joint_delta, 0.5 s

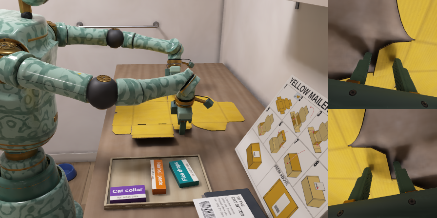R joints 90 24 -81 58 122 -92 60, 643 -145 22, 0 33 -94, -4 -94 -33, 41. L joints 94 25 -89 44 134 -93 41, 664 211 23, -2 -33 -94, -4 -94 33, 41. Torso joints 241. Base. Camera 473 -1164 542, 9 91 -40, 100 -10 1

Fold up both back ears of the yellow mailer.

R508488499499502496514500 L507494499513498499521500 B500500500
